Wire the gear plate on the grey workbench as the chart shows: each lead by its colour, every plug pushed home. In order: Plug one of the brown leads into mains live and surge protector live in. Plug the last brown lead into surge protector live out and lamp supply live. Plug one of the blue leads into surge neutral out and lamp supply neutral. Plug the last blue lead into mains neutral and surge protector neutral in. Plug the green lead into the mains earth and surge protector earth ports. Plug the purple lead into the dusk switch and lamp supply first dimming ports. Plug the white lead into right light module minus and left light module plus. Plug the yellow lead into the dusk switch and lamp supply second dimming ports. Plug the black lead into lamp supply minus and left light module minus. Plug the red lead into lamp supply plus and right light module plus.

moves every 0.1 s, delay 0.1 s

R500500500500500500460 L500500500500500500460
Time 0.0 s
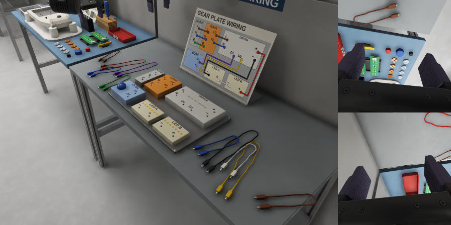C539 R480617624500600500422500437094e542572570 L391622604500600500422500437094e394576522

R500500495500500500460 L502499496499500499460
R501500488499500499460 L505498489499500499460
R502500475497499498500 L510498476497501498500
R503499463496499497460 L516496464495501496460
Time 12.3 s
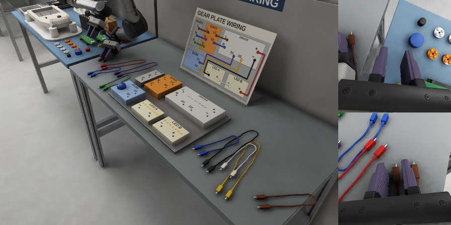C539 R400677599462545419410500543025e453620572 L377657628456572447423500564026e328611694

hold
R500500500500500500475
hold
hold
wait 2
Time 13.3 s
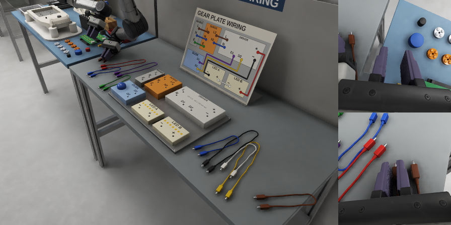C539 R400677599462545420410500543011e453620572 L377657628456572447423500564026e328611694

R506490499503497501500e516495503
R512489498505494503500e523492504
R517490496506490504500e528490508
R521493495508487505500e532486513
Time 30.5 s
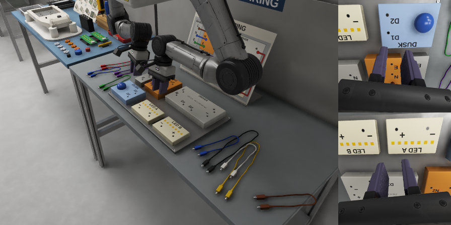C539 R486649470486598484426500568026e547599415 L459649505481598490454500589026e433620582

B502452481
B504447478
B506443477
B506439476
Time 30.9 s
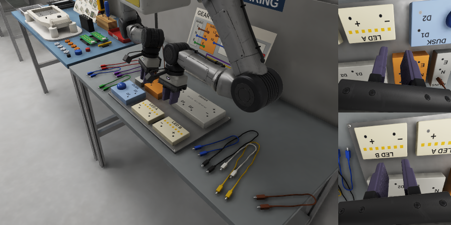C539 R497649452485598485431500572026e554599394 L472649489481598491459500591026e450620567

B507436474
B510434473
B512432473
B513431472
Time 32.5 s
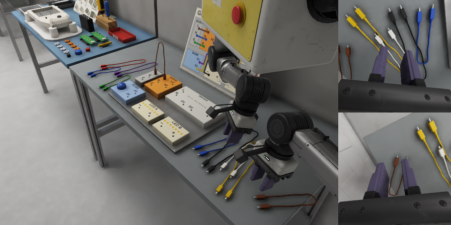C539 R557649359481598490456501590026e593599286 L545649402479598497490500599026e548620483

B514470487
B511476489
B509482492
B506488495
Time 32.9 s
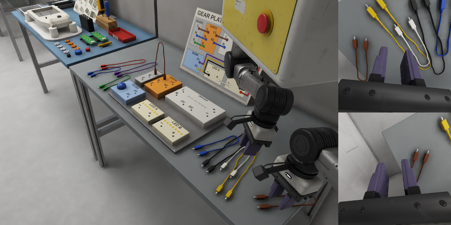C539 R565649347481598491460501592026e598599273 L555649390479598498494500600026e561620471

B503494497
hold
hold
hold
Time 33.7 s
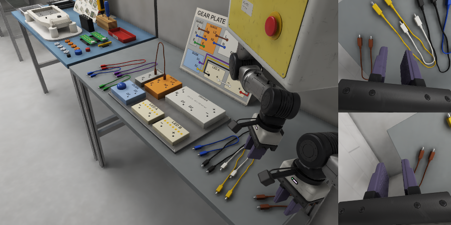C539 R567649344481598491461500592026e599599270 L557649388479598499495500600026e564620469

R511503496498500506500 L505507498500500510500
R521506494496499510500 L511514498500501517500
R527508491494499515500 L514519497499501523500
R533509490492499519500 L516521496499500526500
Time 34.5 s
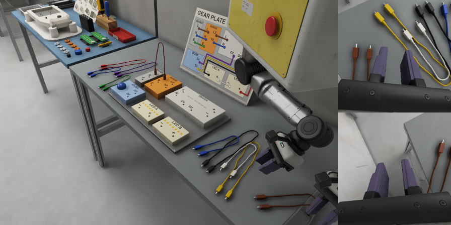C539 R587655338447581476460500592026e615594271 L565663386431572498497500600026e570621463

R513504496497499508500 L505513499500500507500
R505502499498500503500 L501507500500500503500
R501501500
R499500500500500500500
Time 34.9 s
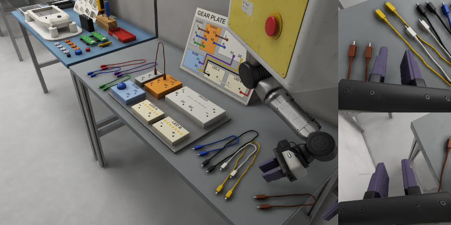C539 R593657336437572472459500591026e619594273 L568670385421561498497500600026e573621459

R500500499 L500500500
hold
R500500500 L500500499
L499501495501499502500
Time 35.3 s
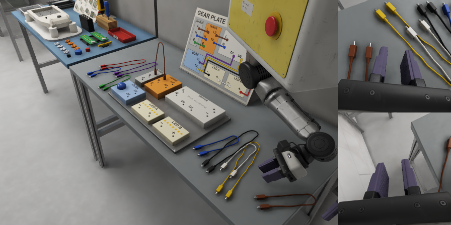C539 R593657336436572472459500591026e619594273 L568670385421561497497500600026e573621459

L498502489501498505500
L497504480500497509500
L496506474499496511500
L496508476499497509500
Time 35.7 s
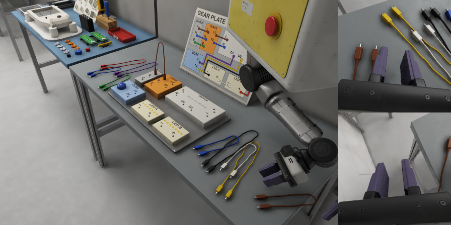C539 R593657336437572472459500591026e619594273 L567671380417555496494499600026e573622453

L496510483499498506500
L497511492500499503500
L498510498
L499508500
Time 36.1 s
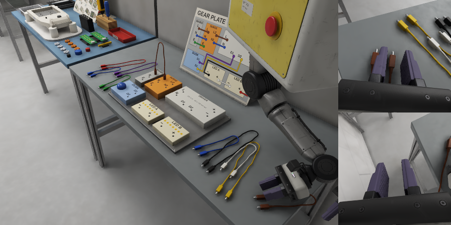C539 R593657336437572472459500591026e619594273 L565675372411546492491500600026e573622443

L499505500
hold
hold
L500500501500500500474
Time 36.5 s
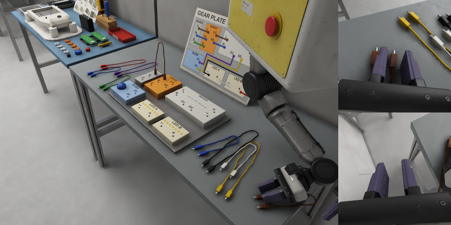C539 R593657336437572472459500591026e619594273 L565677372412546492491500600026e573622442

hold
L500500500
hold
hold
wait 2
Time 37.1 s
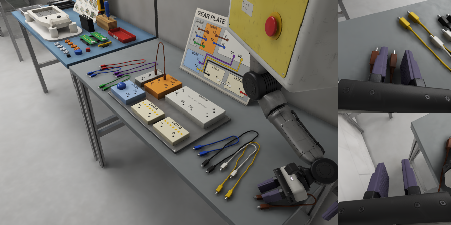C539 R593657336437572472459500591026e619594273 L565677372412546492491500600021e573622442

hold
hold
hold
hold
L500496501
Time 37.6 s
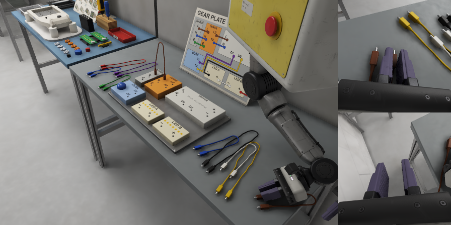C539 R593657336437572472459500591026e619594273 L565677372412546492491500600011e573622442

L500492503499501500500
L501490508497505498500
L502489513495508496500
L502491518493511495500e508498518
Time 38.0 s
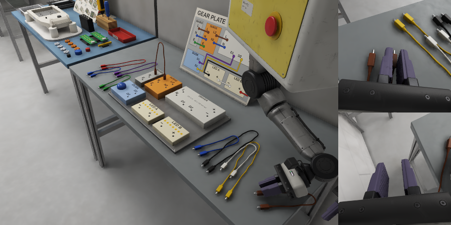C539 R593657336436572472459500591026e619594273 L565674374412547494494502600011e573622445

L502494521492514494500
L504496522491515494500
R499501500 L504496522490515495500
R495503503499502501500 L506497522491515495500e519494520
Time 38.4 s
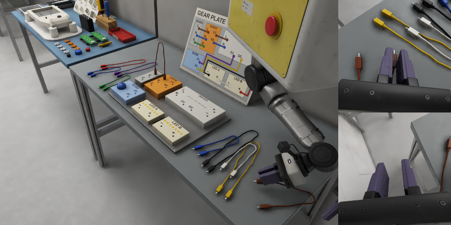C539 R593657336437572472459500591026e619594273 L566671382417555505515514598011e577621453

R490505507499504502500 L506497521491515495500e523493519
R484509512499507502500 L508497521490515496500e518493517
R476513517499510503500 L508498520490515497500
R471516519499511505500 L509498520490515498500
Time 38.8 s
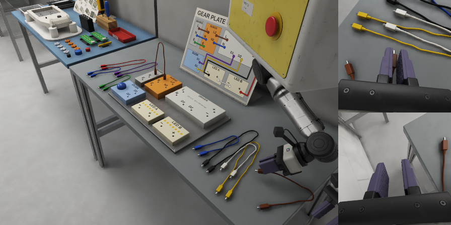C539 R587660340432570476467500594026e616597275 L569670393424563515541527587011e584619461

R471516520499512505500 L510498519491515498500
R472516519499512505500 L510497518491515498500
R473515517499511504500 L509498516491514499500
R480511513499508503500 L508499512494511499500
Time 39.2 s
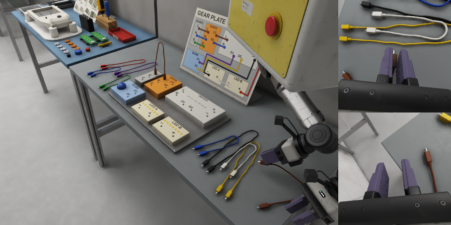C539 R575667348424564487484500599026e609603279 L574669401431569522560537571011e589616467

R488506508500505502500 L505499507496507499500
R495503503 L503499503498503500500
R498501501
hold
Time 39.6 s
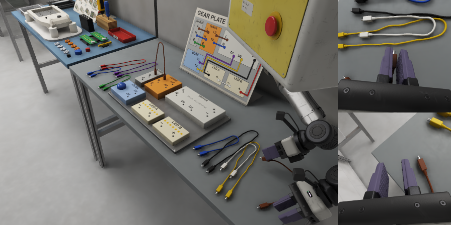C539 R570670351422562492490500600026e605606281 L575668404433570525566541563011e592614470

hold
hold
R499501505500499502500
R497502512500498505500
R495503521499496509500e506514526
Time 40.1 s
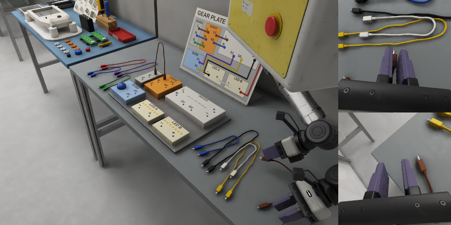C539 R569670352421561492490500599026e605607282 L575668404433570525566541563011e592614470

R493505527498495511500
R494507525499496510500
R494509518499497508500 L500500500
R496511508499498504500
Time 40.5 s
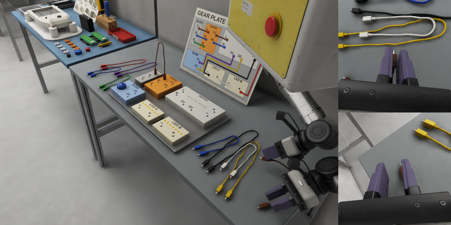C539 R567672362414549486484500599026e606613295 L575668405433570525566540563011e592614470

R498511502
R498508500
R498505500
hold
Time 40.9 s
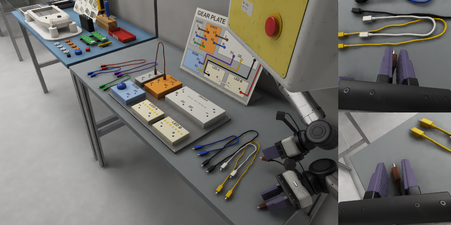C539 R566676365412545484482500598026e605616301 L575668404433570525566540563011e592614470

hold
R501500499500500500474
hold
R500501500
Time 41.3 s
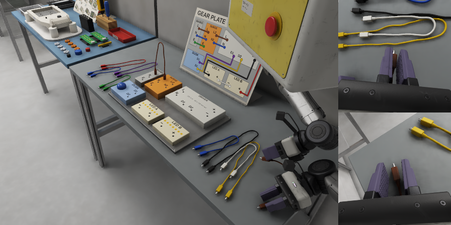C539 R565677365412545484482500598026e605616301 L575668404433570525566540563011e592614470

hold
hold
hold
hold
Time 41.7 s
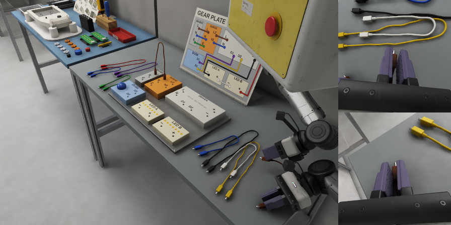C539 R565677365412545484482500598011e605616301 L575668404433570525566540563011e592614470

hold
hold
hold
R500494500 L500497500498499496500
R501488501500499498500 L499494501496498492500
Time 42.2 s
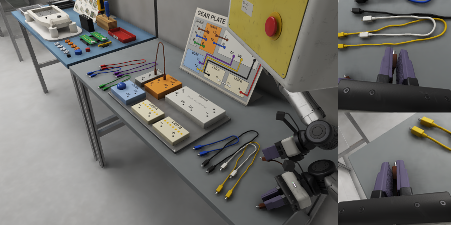C539 R565677364412545484482500598011e605616301 L575668404434571525566540563011e592614470

R502483503502497493500 L497489502495496487500
R503480506503494487500 L496485501494494481500
R504481508504491481500 L496484501493493478500
R504484510506489477500 L495483502492492477500
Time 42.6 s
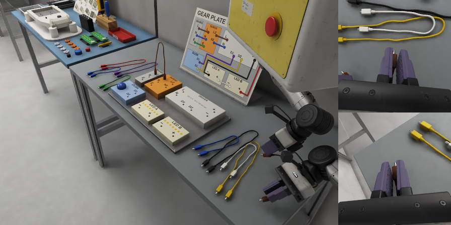C539 R566669366421558480475500597011e607614299 L574663404451586514570529565011e589613477

R503485512508488476500 L493484504492491476500
R501486513509488476500 L491486506492490476500
R498487516510488477500 L488489510491489477500
R495487519511488477500 L486492513491489477500
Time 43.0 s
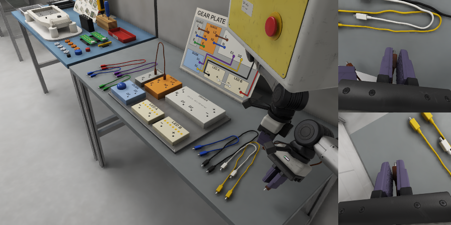C539 R567663371452585478458500591011e610615302 L571656407485599498567512573011e581611488

R493488523512488477500 L484495516491489477500e464487530
R492490524513488478500 L482496518490489477500e462484530
R491491524515488479500 L482497519490489478500
R490491524516488479500e499505527 L481497519491490481500
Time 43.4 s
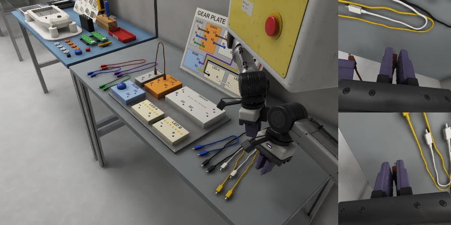C539 R564658382487599491442500582011e609618312 L564654414520597484556502583011e565605501

R491492523516488480500e500503527 L482498518493493486500
R494493522517489481500e500502523 L485499517495496490500
R496494519518489482500e502501519 L488500515
R496494516517489484500e498501510 L489500513499499499500
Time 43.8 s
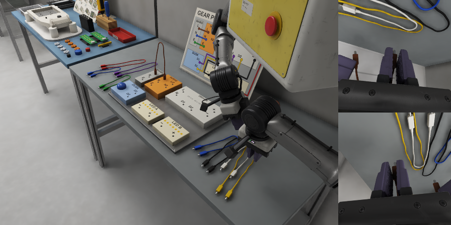C539 R560654392516597517429500570011e608620323 L556653422540589478548500588011e551597510

R497496512513492488500e491502498 L494500509
R498498508508495493500e489502492 L496501506
R499499503504498497500e493502494
L499500501
